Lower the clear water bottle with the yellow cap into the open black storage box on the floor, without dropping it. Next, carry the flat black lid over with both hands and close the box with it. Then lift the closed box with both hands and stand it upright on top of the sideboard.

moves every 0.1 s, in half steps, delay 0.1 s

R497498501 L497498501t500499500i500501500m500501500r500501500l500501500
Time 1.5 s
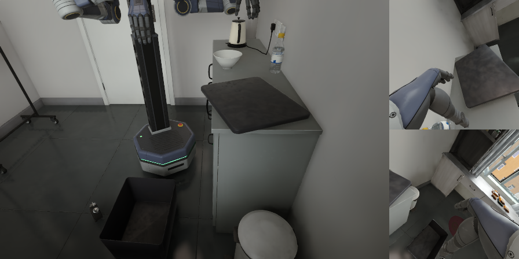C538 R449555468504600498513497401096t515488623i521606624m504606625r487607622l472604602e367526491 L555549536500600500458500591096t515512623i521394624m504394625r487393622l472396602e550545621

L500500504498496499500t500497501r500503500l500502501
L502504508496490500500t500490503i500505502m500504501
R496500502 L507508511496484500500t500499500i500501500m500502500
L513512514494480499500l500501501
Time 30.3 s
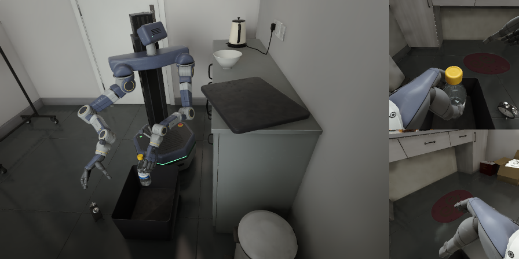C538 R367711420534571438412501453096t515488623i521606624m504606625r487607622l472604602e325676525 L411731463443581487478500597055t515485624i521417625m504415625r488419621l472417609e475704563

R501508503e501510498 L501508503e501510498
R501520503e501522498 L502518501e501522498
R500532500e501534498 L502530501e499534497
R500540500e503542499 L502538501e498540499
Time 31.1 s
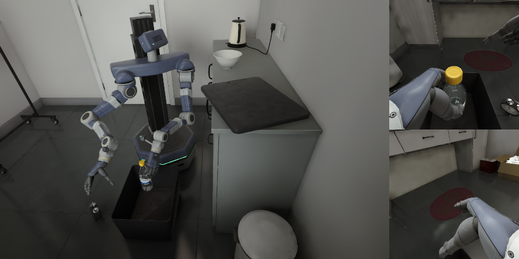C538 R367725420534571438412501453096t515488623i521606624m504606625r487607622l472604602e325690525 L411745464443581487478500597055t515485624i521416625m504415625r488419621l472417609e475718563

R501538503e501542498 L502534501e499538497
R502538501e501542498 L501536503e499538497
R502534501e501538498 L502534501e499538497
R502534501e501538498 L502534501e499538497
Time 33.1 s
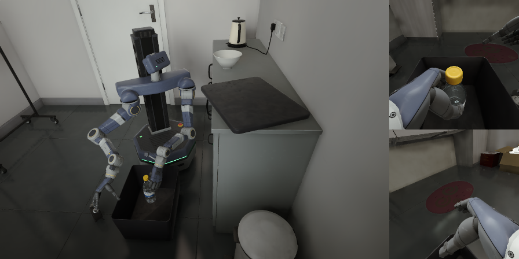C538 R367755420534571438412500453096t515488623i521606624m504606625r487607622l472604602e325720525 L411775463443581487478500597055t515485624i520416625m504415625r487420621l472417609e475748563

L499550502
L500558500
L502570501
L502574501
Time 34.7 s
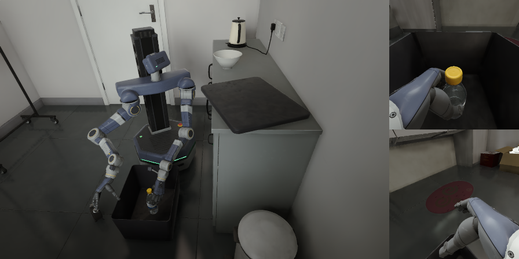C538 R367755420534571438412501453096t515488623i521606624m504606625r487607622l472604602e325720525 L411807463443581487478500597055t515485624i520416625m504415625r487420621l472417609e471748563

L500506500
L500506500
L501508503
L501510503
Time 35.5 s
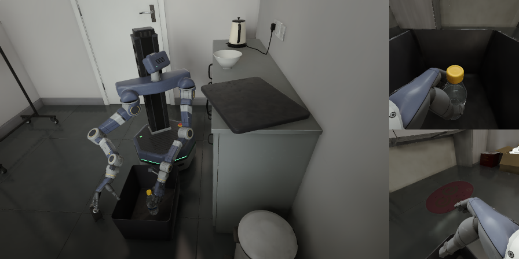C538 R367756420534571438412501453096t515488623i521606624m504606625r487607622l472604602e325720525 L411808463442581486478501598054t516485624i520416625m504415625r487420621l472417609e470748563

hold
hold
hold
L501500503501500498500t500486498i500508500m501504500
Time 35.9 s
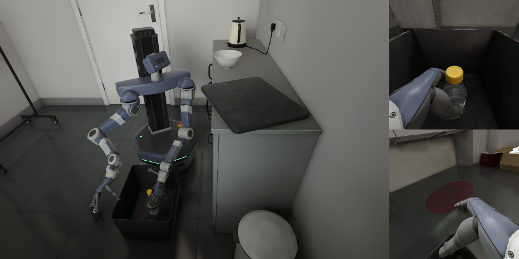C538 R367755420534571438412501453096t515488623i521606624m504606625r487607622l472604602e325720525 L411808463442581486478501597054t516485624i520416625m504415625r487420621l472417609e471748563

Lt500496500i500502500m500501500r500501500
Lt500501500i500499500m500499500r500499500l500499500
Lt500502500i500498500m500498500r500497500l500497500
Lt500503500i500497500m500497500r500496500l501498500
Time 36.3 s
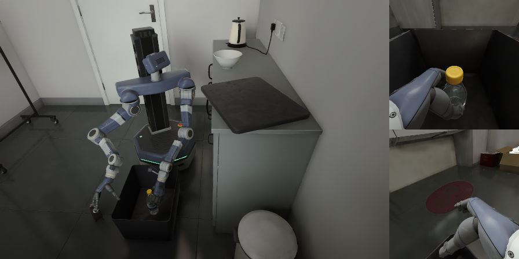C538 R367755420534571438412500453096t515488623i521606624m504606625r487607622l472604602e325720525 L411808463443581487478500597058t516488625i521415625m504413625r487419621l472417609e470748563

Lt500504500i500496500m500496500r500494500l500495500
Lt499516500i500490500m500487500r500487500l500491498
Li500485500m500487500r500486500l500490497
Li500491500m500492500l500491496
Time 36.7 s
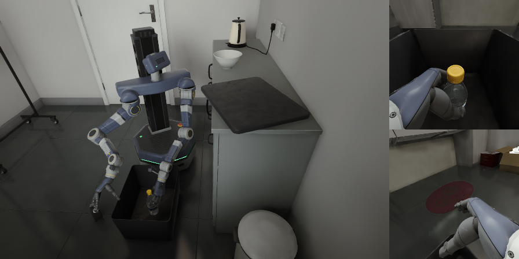C538 R367755420534571438412501453096t515488623i521606624m504606625r487607622l472604602e325720525 L412809463443581487478500597077t516497625i521406626m504404626r487409621l472409608e470748563

Li500499500m500501500
Li500505500
Li500500499l500501501
Li501497498
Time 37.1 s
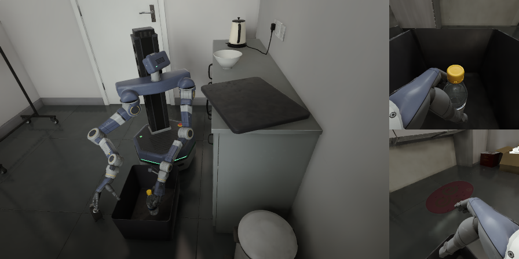C538 R367755420534571438412501453096t515488623i521606624m504606625r487607622l472604602e325720525 L411809463443581487478500597086t515505624i520406627m504402626r487402621l472402605e470748563

Li501496498l500501501
Li500496498l500499499
L500494500t500506499i500489497m500493500r501493500l500493496
L502480501t500508499i500488497m500491500r501492500
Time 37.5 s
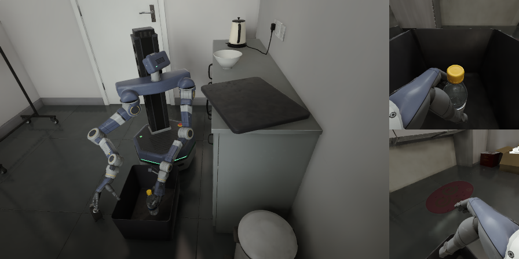C538 R367755420534571438412501453096t515488623i521606624m504606625r487607622l472604602e325720525 L411808463443581487478500597088t515506624i521405627m504401626r487400621l473403606e470748563

L503464502r500493500l499494497
L506450501l499495497
L506438501
L508426502
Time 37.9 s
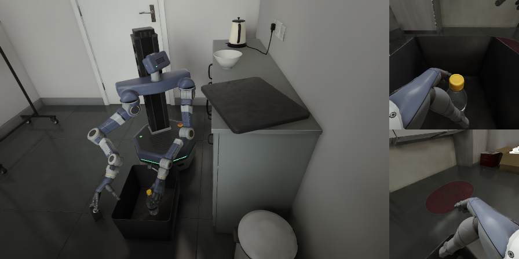C538 R367755420534571438412500453096t515488623i521606624m504606625r487607622l472604602e325720525 L412798463443581487478500597096t515513623i521395624m504393626r487393621l473399604e473750565

L511416501
L512408502
L514406503
L514408503
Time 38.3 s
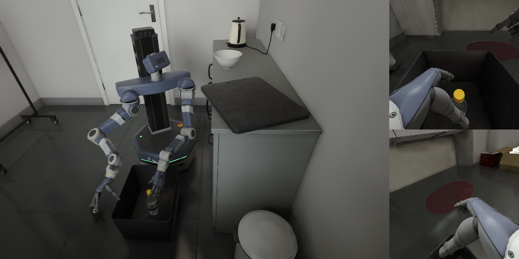C538 R367755420534571438412501453096t515488623i521606624m504606625r487607622l472604602e325720525 L415779464443581487478500597096t515512623i521395624m504393626r487393621l473399604e475750566

L514416503
L510428503
L508440502
L508454502e509488484
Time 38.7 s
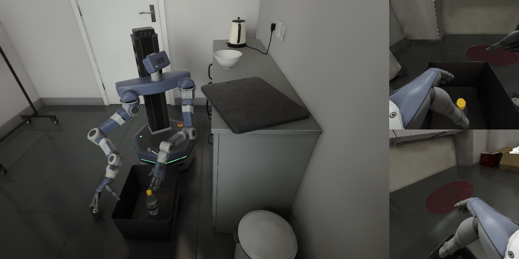C538 R367755420534571438412501453096t515488623i521606624m504606625r487607622l472604602e325720525 L418763464443581487478500597096t515512623i521395624m504393626r487393621l473399604e477748563

L506466501
L503482502
hold
hold
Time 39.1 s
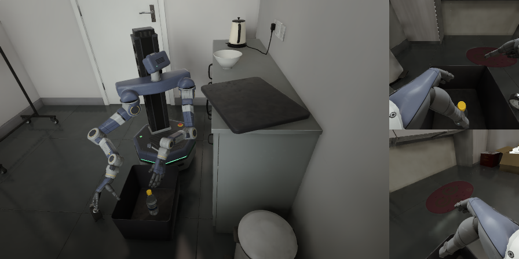C538 R367755420534571438412501453096t515488623i521606624m504606625r487607622l472604602e325720525 L419758465443581487478500598096t515512623i521395624m504393626r487393621l473399604e478747561

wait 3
L500500500
hold
hold
L499498502
hold
hold
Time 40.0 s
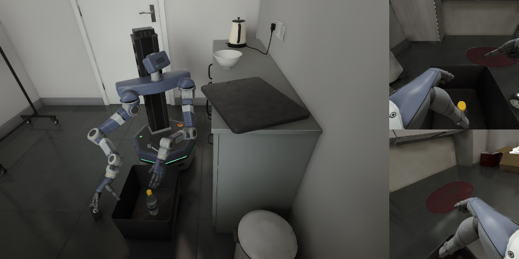C538 R367755420534571438412501453096t515488623i521606624m504606625r487607622l472604602e325720525 L418758465443581487478500598096t515512623i521395624m504393626r487393621l473398604e478747561

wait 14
R500494500 L500494500
R500486500e501488498 L500486500e501488498
R501476503e500478500 L501476503e500476500
R501466503e502470501 L502468501e500468500
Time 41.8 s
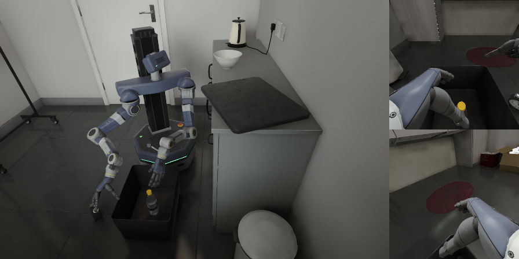C538 R367753420534571438412500453096t515488623i521606624m504606625r487607622l472604602e325717525 L418755465443581487478500598096t515512623i521395624m504393626r487393621l473398603e478744561

R499460502e501464498 L502464501e500462500
R500454500e501458498 L500454500e499458497
R502446501e499456497 L499446502e498456495
R502450501e501458498 L499452502e499458497
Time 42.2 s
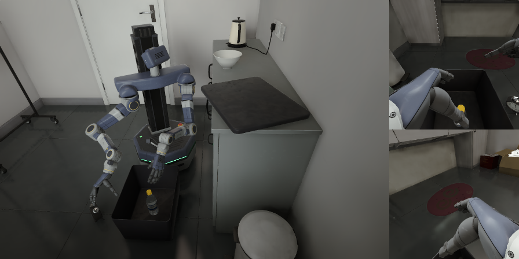C538 R367743420534571438412501453096t515488623i521606624m504606625r487607622l472604602e325708525 L418746465443581487478500597096t515513623i521395624m504393626r487393621l473398603e478735561

R502454501e501460498 L501456503e498458499
R502458501e500460500 L502458501e500458500
R501458503e500460500 L500458500e501458498
R499460502e500460500 L500460500e500460500
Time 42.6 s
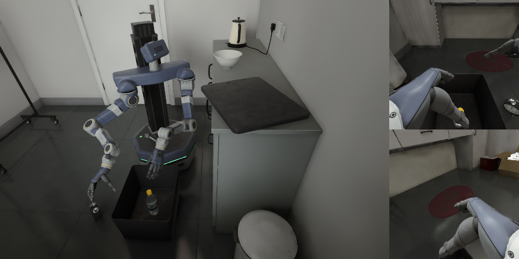C538 R368733420534571438412501453096t515488623i521606624m504606625r487607622l472604602e325699525 L418736464443581487478500598096t515513623i521395624m504393626r487393621l472397603e478726561

R500458500e501460498 L501460503e500460500
R500460500e501462498 L501460503e500460500
R501458503e500462500 L502458501e498460499
R501458503e500462500 L500460500e498460499
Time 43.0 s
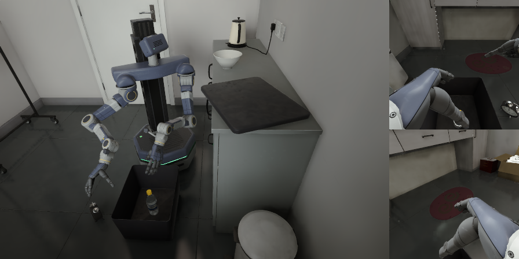C538 R367725420534571438412501453096t515488623i521606624m504606625r487607622l472604602e325690525 L418727465443581487478500597096t515513623i521395624m504393626r487393621l472397603e478717561

R500458500e501462498 L499460502e500460500
R500458500e501460498 L501458503e501460498
R501460503e501462498 L502460501e500460500
R501458503e500460500 L500458500e498460499
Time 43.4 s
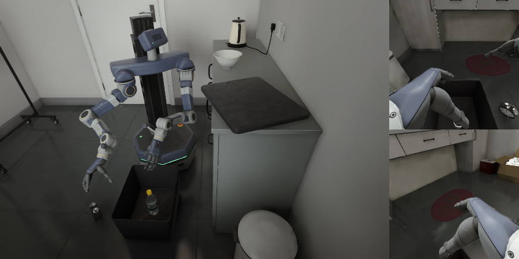C538 R367716420534571438412500453096t515488623i521606624m504606625r487607622l472604602e325681525 L418719464443581487478500598096t515513623i521395624m504393626r487393621l472397603e478708561

R500460500e501462498 L499460502e500460500
R500460500e501462498 L501460503e500460500
R501460503e501462498 L501460503e500460500
R501460503e500462500 L502460501e500460500
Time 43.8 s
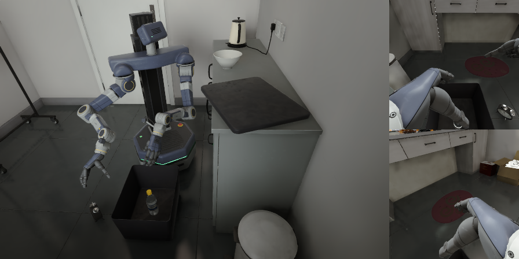C538 R367707420534571438412501453096t515488623i521606624m504606625r487607622l472604602e325672525 L418710465443581487478500598096t515513623i521395624m504393626r487393621l472397603e478700561

R501458503e501462498 L502460501e500460500
R502458501e501460498 L501460503e500460500
R502456501e501460498 L499458502e501458498
R499458502e501460498 L500458500e499458497
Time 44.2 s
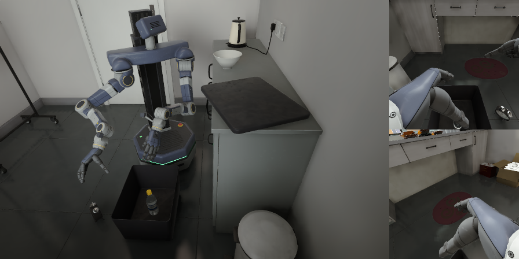C538 R368698420534571438412500453096t515488623i521606624m504606625r487607622l472604602e325663525 L418701465443581487478500598096t515513623i521395624m504393626r487393621l472397603e478691561

R499462502e500462500 L502462501e498460499
R501468503e503464499 L501468503e499462502
R501476503e503472499 L501476503e501468503
R502484501e503484499 L501486503e500482500
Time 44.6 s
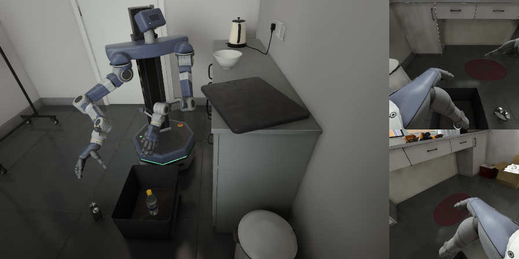C538 R367691420534571438412500453096t515488623i521606624m504606625r487607622l472604602e325656525 L418694465443581487478500598096t515513623i521395624m504393626r487393621l472397603e478683561

hold
hold
R499496502
hold
hold
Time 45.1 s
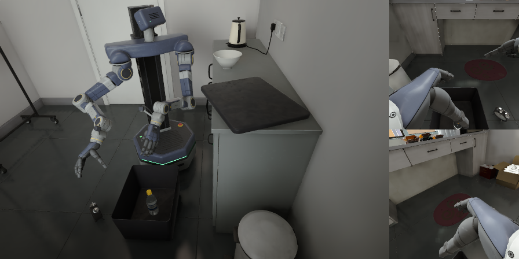C538 R367691419534571438412501453096t515488623i521606624m504606625r487607622l472604602e325655525 L418694465443581487478500598096t515513623i521395624m504393626r487393621l472397603e478682562

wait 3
R501494503 L502494501
R501488503e501490498 L502488501e499488497
R499478502e501480498 L500480500e498478499
R502470501e501472498 L499472502e498470499
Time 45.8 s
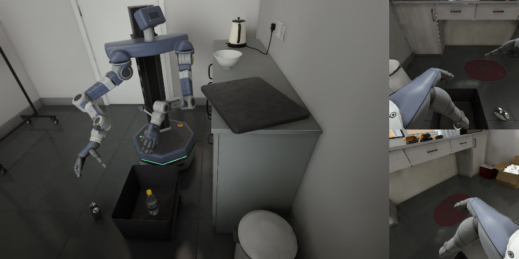C538 R367688420534571438412500453096t515488623i521606624m504606625r487607622l472604602e325653525 L418691464443581487478500598096t515513623i521395624m504393626r487393621l472397603e478680561

R502464501e501466498 L501464503e500464500
R501456503e501460498 L501454503e499458497
R501448503e499456497 L501448503e500456496
R501448503e499458497 L501450503e500458496
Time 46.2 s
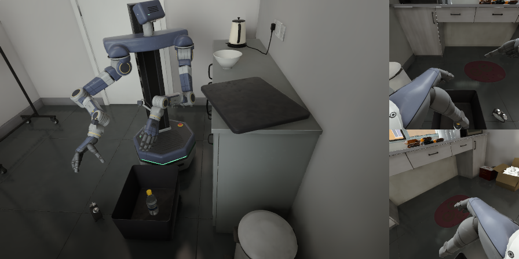C538 R367679420534571438412501453096t515488623i521606624m504606625r487607622l472604602e325644525 L418682464443581487478500598096t515513623i521395624m504393626r487393621l472397603e478671561

R502456501e501460498 L501458503e499460497
R500460500e501462498 L502460501e498460499
R499458502e501462498 L502460501e498460499
R501460503e500462500 L499460502e498460499
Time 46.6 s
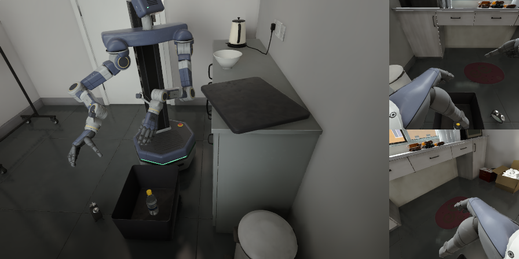C538 R367670419534571438412501453096t515488623i521606624m504606625r487607622l472604602e325635525 L419673464443581487478500597096t515513623i521395624m504393626r487393621l472397603e478663561

R501458503e501460498 L499458502e501458498
R501456503e501460498 L501456503e501458498
R501456503e501460498 L501458503e500460500
R502460501e501462498 L501462503e500460500
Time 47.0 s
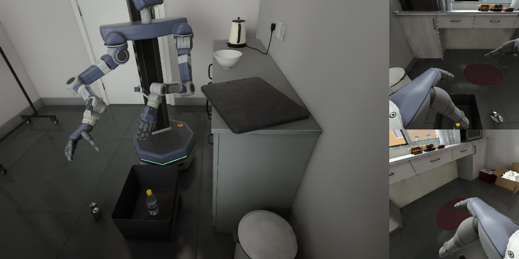C538 R367661420534571438412501453096t515488623i521606624m504606625r487607622l472604602e324626525 L418664464443581487478500598096t515513623i521395624m504393626r487393621l472397603e478654561

R502458501e501460498 L501460503e498458499
R501456503e501458498 L502456501e499458497
R501456503e501460498 L501458503e499458497
R501460503e503462499 L501462503e500460500
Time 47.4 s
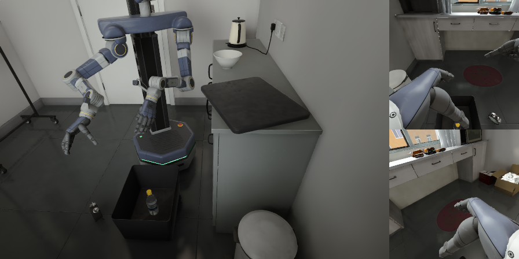C538 R367652420534571438412501453096t515488623i521606624m504606625r487607622l472604602e325617525 L418655464443581487478500598096t515513623i521395624m504393626r487393621l472397603e478645561

R501460503e503462499 L501460503e500458500
R501456503e501458498 L501454503e499456497
R499454502e501458498 L501454503e499456497
R501456503e501458498 L502456501e499456497
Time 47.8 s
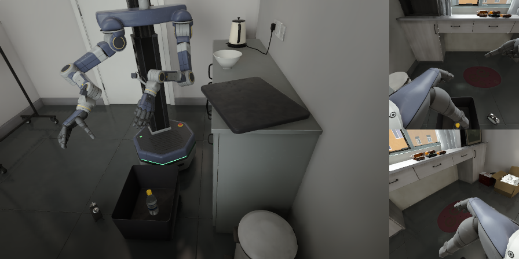C538 R367642419534571438412500453096t515488623i521606624m504606625r487607622l472604602e325608525 L418646465443581487478500598096t515513623i521395624m504393626r487393621l472397603e478635561

R501456503e501458498 L502458501e499458497
R502458501e501460498 L501458503e499460497
R502460501e501462498 L501462503e498460499
R501458503e501460498 L501460503e498458499
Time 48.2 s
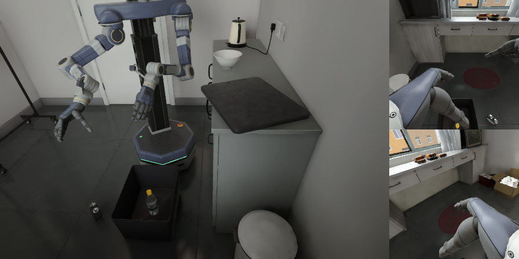C538 R367634419534571438412501453096t515488623i521606624m504606625r487607622l472604602e325599525 L418637464443581487478500598096t515513623i521395624m504393626r487393621l472397603e478627561

R501460503e501460498 L501460503e500458500
R501466503e503462499 L501466503e500460500
R501476503e503470499 L501476503e499468502
R501484503e503484499 L501484503e500480500
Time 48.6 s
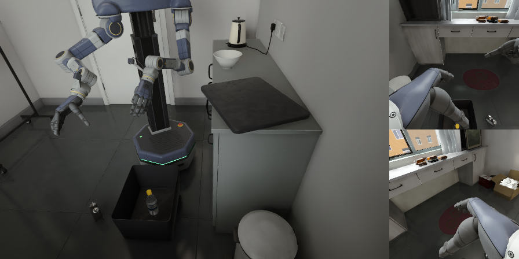C538 R367627419534571438412500453096t515488623i521606624m504606625r487607622l472604602e325591525 L418630464443581487478500598096t515513623i521395624m504393626r487393621l472397603e478618562

hold
hold
hold
hold
hold
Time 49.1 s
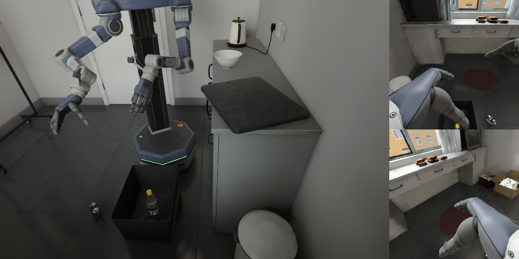C538 R367626419534571438412501453096t515488623i521606624m504606625r487607622l472604602e325590525 L418629464443581487478500598096t515513623i521395624m504393626r487393621l472397603e478618562

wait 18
R502496504 L503498502
R515494506501500498500 L516492504502496501500
R529492510504498498500 L533484507503492502500
R542490515505498496500e510494483 L551478508503488502500
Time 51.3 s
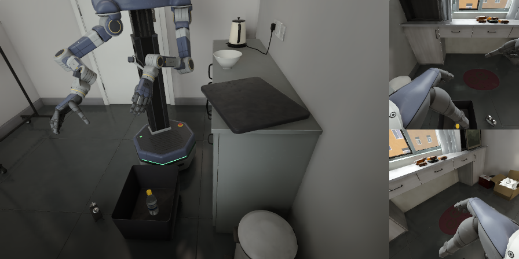C538 R369626420534571438412502453096t515488623i521606624m504606625r487607622l472604602e326591524 L421628465443581486476499597096t515513623i521395624m504393626r487393621l472397603e479618562

R550488517507498495500e513492477 L563474510503486502500
R562488521508496493500e518496473 L575468513503484502500
R572486523508494493500e522496469 L584464513505480503500
R578484524511496493500e530496464 L589462514507478504500
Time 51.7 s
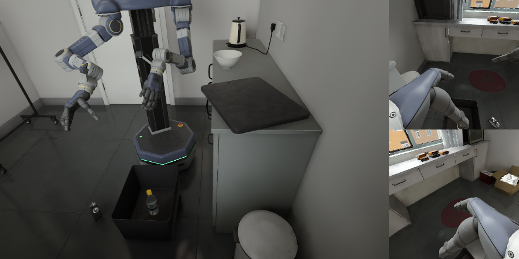C538 R382624424539573443413508451096t515488623i521606624m504606625r487607622l472604602e329589519 L436622466443580482464496593096t515513623i521395624m504393626r487393621l472397603e483619564

R582482526511496493500e533494461 L593460514507478504500
R585482528511494493500e536494461 L596460513505480503500
R585482528512494491500e541494461 L596460513506480501500
R584484527512496491500e545494461 L595460515508478502500
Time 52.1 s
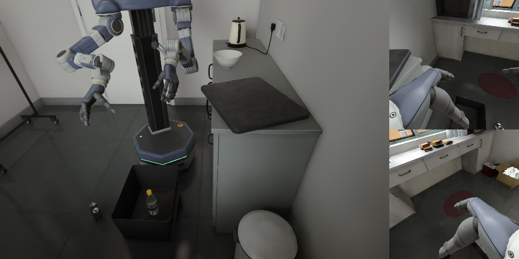C538 R400620429545575451416518449096t515488623i521606624m504606625r487607622l472604602e337588510 L457613469445580476450491586096t515513623i521395624m504393626r487393621l472397603e487618564

R584484527512496491500e547494462 L595458515507478504500
R584482527511494493500e551492462 L593458514505478503500
R584482527511494493500e553490463 L593460514506478501500
R585484528512496491500e556492465 L595462515508478502500
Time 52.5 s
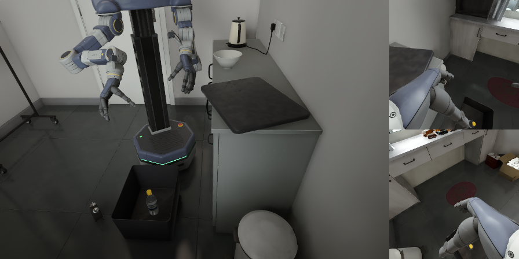C538 R419617435552576460419528448096t515488623i521606624m504606625r487607622l472604602e348586502 L478605471447580471436485575096t515513623i521395624m504393626r487393621l472397603e493615561

R586484526512496491500e559492469 L595466515507478504500
R585482525511494493500e561492473 L598470514505478503500
R584482527511494493500e562490475 L600476515505476503500
R584484527512496491500e563490478 L600482515507476504500
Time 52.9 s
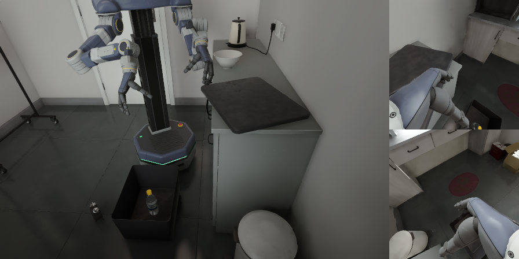C538 R438614441558575469423538448096t515488623i521606624m504606625r487607622l472604602e361584496 L499598473451580466424480562096t515513623i521395624m504393626r487393621l472397603e500610559

R584484527510496490500e564490481 L600488515508476502500
R584484527510496490500e562488484 L600494515508476502500
R584484527512494491500e567486487 L600500515505476503500
R584484527511494493500e567488492 L601506516505476503500
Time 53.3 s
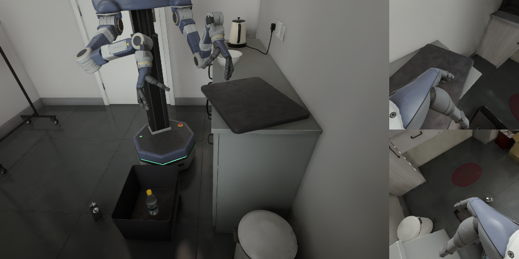C538 R458610447564573478428548450096t515488623i521606624m504606625r487607622l472604602e375582492 L522596476455581462415474546096t515513623i521395624m504393626r487393621l472397603e507606558

R584484527509496492500e567488495 L600510515506476501500
R582484526510496490500e565486498 L599512512506476501500
R582484526512494491500e568484502 L598512514507476504500
R582484526512494491500e569482504 L598512514507476504500
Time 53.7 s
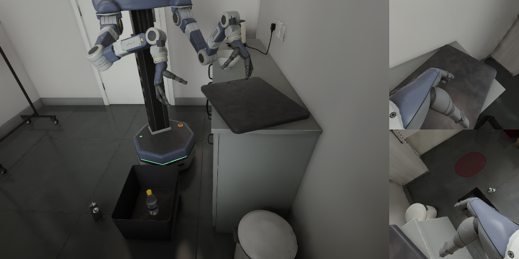C538 R477607452569571486433557452096t515488623i521606624m504606625r487607622l472604602e390578491 L545599479461582459409470528096t515513623i521395624m504393626r487393621l472397603e514601559

R582484526512496491500e569484509 L600512515506476501500
R582484526510496490500e569482512 L600512515506476501500
R581484527509496492500e569480516 L598512514506476501500
R576486525509496492500e567482520 L593510514505476503500
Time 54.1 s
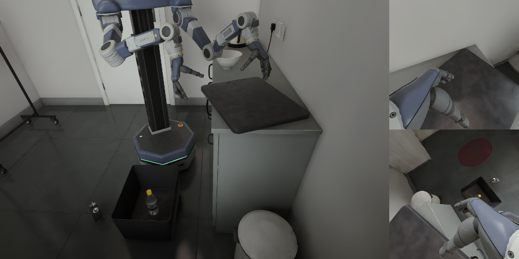C538 R496604458574567495439565455096t515488623i521606624m504606625r487607622l472604602e405574494 L568602481466583456406467510096t515513623i521395624m504393626r487393621l472397603e521593559

R570488523511496493500e563480522 L589510514505478503500
R562494521508496493500e554480522 L581514511506480501500
R552504518507496492500 L568520511504482500500
R535518511506498494500 L546528508503488499500
